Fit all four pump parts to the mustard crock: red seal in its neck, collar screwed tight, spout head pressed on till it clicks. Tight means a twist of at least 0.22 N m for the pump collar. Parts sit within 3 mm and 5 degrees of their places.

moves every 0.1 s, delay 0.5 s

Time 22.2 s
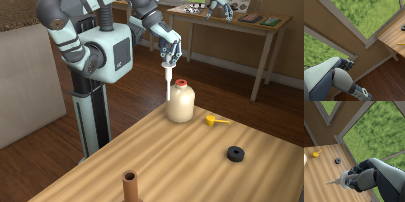C533 R512573434500600500592500460009t513525604i520547605m505548606r492536547e427537437 L572568536500600501410499543080t513510603i518411604m503411605r489410602e505534595

R511503532t500512496i499494498
R506503519500497499500t500510497i499496498m500494497
R502501508
R499500502
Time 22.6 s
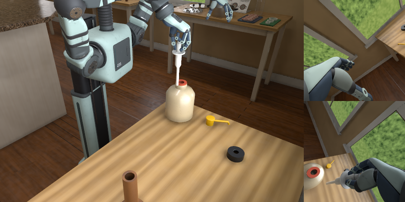C533 R523574460500600500596500472009t513525604i520547605m505548606r492536547e439533446 L572568537500600501410499543080t513510603i518411604m503411605r489410602e505534595

hold
hold
hold
hold
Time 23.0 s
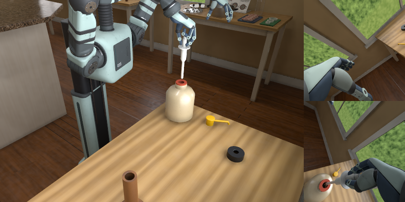C533 R528575473500600500597500477010t513525604i520547605m505548606r492536547e443532450 L572568537500600501410499543080t513510603i518411604m503411605r489410602e505534595

R498500499t500511497i499495499
R498500498t500512497
R498500498i499494498m499493497
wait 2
Rt500513496
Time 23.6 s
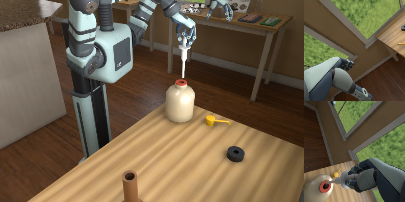C533 R528575473500600500597500477010t513525604i520547605m506548605r492536547e443532450 L572568537500600501410499543080t513510603i518411604m503411605r489410602e505534595

R498501500
R498505501499500500500
R498513501498500501500
R498524501498500501500
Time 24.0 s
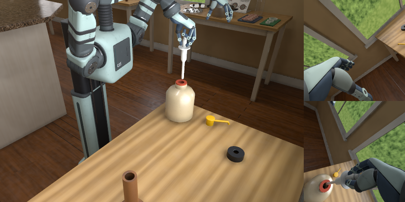C533 R528575472500600500597500477010t513525605i521546605m505547605r492536547e443532449 L572568537500600501410499543080t513510603i518411604m503411605r489410602e505534595

R498532501
R498538500499500500500
R498540500
R498538500
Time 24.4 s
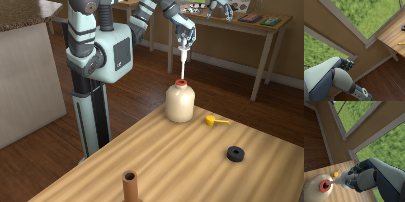C533 R527577473500600499597500477009t513525604i521546605m505548605r492536547e444532449 L572568537500600501410499543080t513510603i518411604m503411605r489410602e505534595

R499533500t501513496i498494498e513512490
R499529500e513511491
R499526500
R498522500
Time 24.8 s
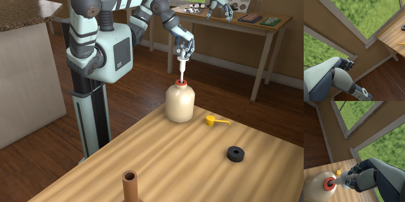C533 R527591473499600497597500477009t513525604i521547605m505548605r492536547e447535445 L572568537500600501410499543080t513510603i518411604m503411605r489410602e505534595

R498519501
R499514500
R499509500
hold
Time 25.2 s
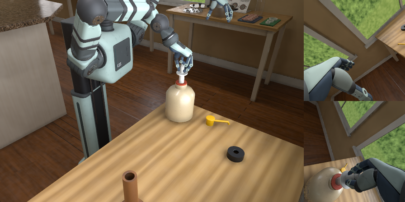C533 R527604473499600497597500477009t513525604i520547605m505548606r492536547e451539442 L572568537500600501410499543080t513510603i518411604m503411605r489410602e505534595

Rt501514496m500493497
hold
hold
R499499500500500500500
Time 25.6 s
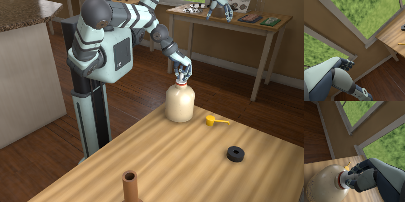C533 R527613473499600497597500477009t513525604i520547605m505547605r492536547e454541441 L572568537500600501410499543080t513510603i518411604m503411605r489410602e505534595

hold
R499500500
hold
R499499500
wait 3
R498501500500501500500t500511497i499495498m500494497
R498502500500502500500t500504499i500498499m500498499
Rt500499500i500501500m500501500
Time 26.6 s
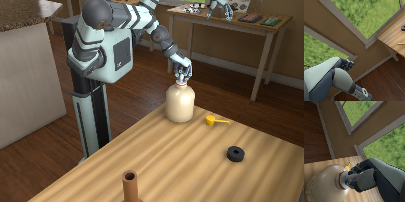C533 R527613473499600497597500477009t513525604i520547605m505548606r492536547e454541441 L572568537500600501410499543080t513510603i518411604m503411605r489410602e505534595

hold
Rt500499500m500501500
R498500500t500499500i500501500m500501500
R498493500501500500500t500497500i500503500m500502500
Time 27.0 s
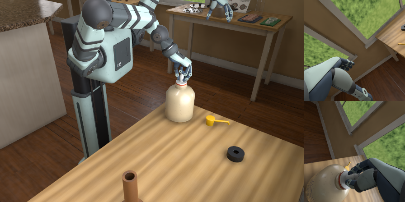C533 R527613473500600497597500476010t513525604i520547605m505548605r492536547e454541442 L572568537500600501410499543080t513510603i518411604m503411605r489410602e505534595

R499485500502501500500t500494500i500509500m500508500r500499502
R499472499502501500500t500492500i499513500m500512500r500498505
R501465497502501500500t500490500i500513500m500513500r500498506
R508471486502502499500t500489500i500512500m500512500r500498505
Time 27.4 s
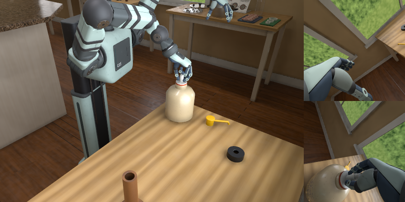C533 R527613473499600497597500476013t513524605i520548606m505549606r492536547e454541442 L572568537500600501410499543080t513510603i518411604m503411605r489410602e505534595

R517485474t500488500i500511500m500511500r500500504
R526504460500502500500t500488500i500511500m500511500r500500503
R531518452500503500500t500488500i500511500m500511500
R533528449500503500500t500488500i500511500m500511500e521524483
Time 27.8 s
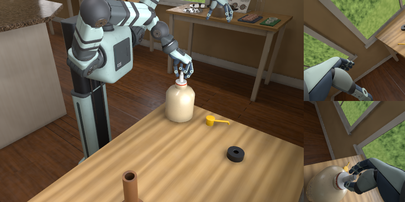C533 R527607473499600499597501475025t513519605i520556606m505556606r492535548e452539442 L572568537500600501410499543080t513510603i518411604m503411605r489410602e505534595

R532531450500503499500t500489499i500511500m500512500
R531533452500503499500t500492498m500510499
R530534452500503499500i500506499m500507499
R530536453499503499500t500498499
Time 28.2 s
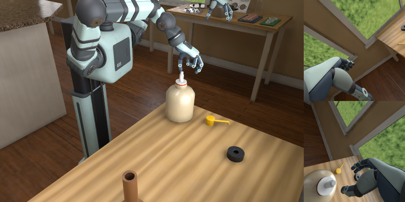C533 R536602460499600500596501472056t513504605i520572606m505572606r492534555e453542439 L572568537500600501410499543080t513510603i518411604m503411605r489410602e505534595

R530538454499503499500t500500501
R530539456500502499500
R529539457500502499500
R525537463500503499500
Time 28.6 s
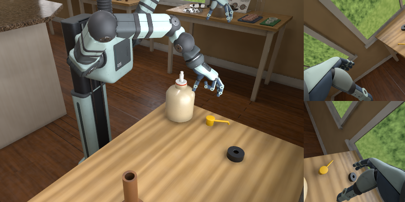C533 R548614441499600501595501468080t513492604i520585606m505584606r492534555e460550434 L572568536500600501410499543080t513510603i518411604m503411605r489410602e505534595

R520533471
R513524482
R506515491499501499500
R501507497
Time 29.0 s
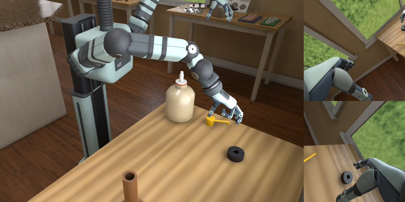C533 R561630421499600501593501464081t513490603i520587605m505588605r492534555e471563433 L572568536500600501410499543080t513510603i518411604m503411605r489410602e505534596

R500502500
R499500500
hold
hold
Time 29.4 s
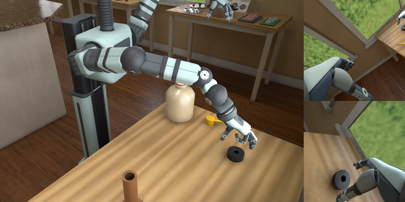C533 R570645408499600501592501462081t513491604i520587605m505588605r492534555e482579436 L572568536500600501410499543080t513510603i518411604m503411605r489410602e505534596

hold
hold
hold
R498499501
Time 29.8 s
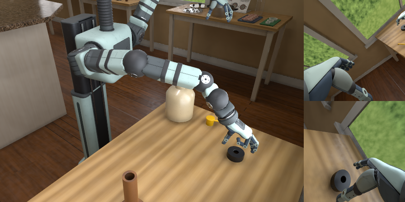C533 R571646407499600500592501461081t513491604i520587605m505588605r492534555e483580437 L572568537500600501410499543080t513510603i518411604m503411605r489410602e505534596

hold
R498499501
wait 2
R499504502t500506501i500497500m500496500
R499509502t500507501i500495500m500494500
R499517502t500507500i500496500
R499522501t500504500i500500499m500494500
R498520501t500504499i500503498m500494500
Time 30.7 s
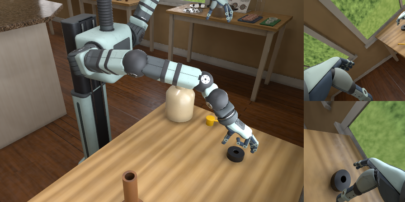C533 R571646407500600500592500461081t513491604i520587605m505588605r492534555e482579436 L572568537500600501410499543080t513510603i518411604m503411605r489410602e505534596

R499513501501500499500t500505500i500503498m500495500
R498506501t500505500i500508498m500495500
Rt500506500m500495500
Rt500505500m500495500
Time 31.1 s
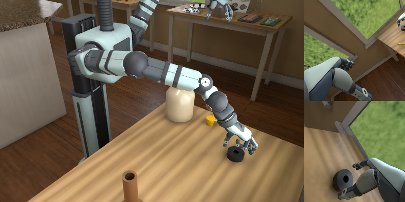C533 R571650408500600500592500461071t513498605i520580607m505583605r492534555e483582436 L572568537500600501410499543080t513510603i518411604m503411605r489410602e505534596

Rt500505500m500495500
Rt500501500m500499500
Rt500507500i500497501m500497500
Rt500514499i500493502m500494499r500500498
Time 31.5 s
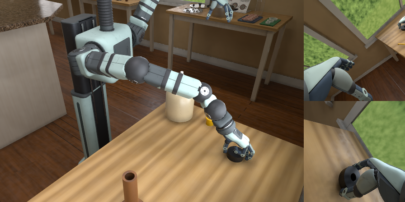C533 R571657408500600501592500461063t513503604i520580607m505576605r492534555e483585436 L572568536500600501410499543080t513510603i518411604m503411605r489410602e505534596

Rt500519498i500491502m500491499
Rt500516499r500500497
Rt500515498i500495500m500487498
Rt500515498m500485498r500500498
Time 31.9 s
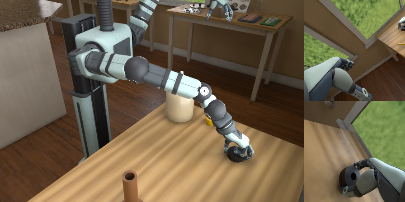C533 R571656408500600501592500461062t513506604i520587605m505573605r492534555e483585436 L572568537500600501410499543080t513510603i518411604m503411605r489410602e505534596

Rt500516498r500500498
Rr500500498
hold
R498498501t499516498r500500498
